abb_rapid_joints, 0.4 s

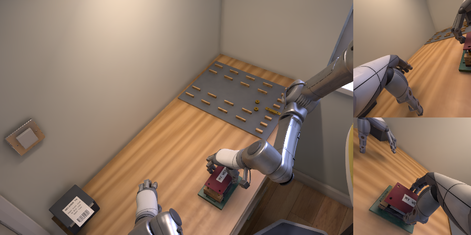R joints 19 25 -75 118 -15 -103 96, 420 -69 84, 2 -1 -100, 95 -32 3, 66, tips 12 9 134, 26 91 135, 7 91 135, -11 45 62. L joints 29 37 -51 93 71 -31 -21, 610 87 66, 5 -33 -94, -53 79 -31, 104, tips 9 10 133, 25 -112 135, 6 -113 135, -11 -113 131. Torso joints 905. Base. Camera 342 416 956, 28 -60 -75, -94 -33 -9
T_ROB_R: MoveAbsJ [18.5,25.1,-75.3,118.0,-15.0,-103.0,95.6], vmax, fine, tool0;
T_ROB_R: g_MoveTo 66.5;
T_ROB_R: Set_thumb [11.7,8.5,134.2];
T_ROB_R: Set_index [25.7,91.1,135.4];
T_ROB_R: Set_middle [6.7,91.3,135.1];
T_ROB_R: Set_ring [-10.6,45.4,62.2];
T_ROB_L: MoveAbsJ [29.2,37.5,-51.1,92.8,70.9,-31.1,-20.7], vmax, fine, tool0;
T_ROB_L: g_MoveTo 103.7;
T_ROB_L: Set_thumb [8.8,9.9,133.1];
T_ROB_L: Set_index [24.9,-112.4,134.9];
T_ROB_L: Set_middle [6.5,-112.6,135.3];
T_ROB_L: Set_ring [-11.3,-113.3,131.3];
Set_torso [905.5];
Set_base [0.0,0.0,0.0];

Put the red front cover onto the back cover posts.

T_ROB_R: MoveAbsJ [18.6,24.5,-75.4,116.8,-15.2,-102.4,95.8], vmax, fine, tool0;
T_ROB_R: g_MoveTo 51.5;
T_ROB_R: Set_thumb [11.5,15.2,134.1];
T_ROB_R: Set_index [25.4,87.3,135.4];
T_ROB_R: Set_middle [6.6,87.8,135.4];
T_ROB_R: Set_ring [-10.6,45.5,62.1];
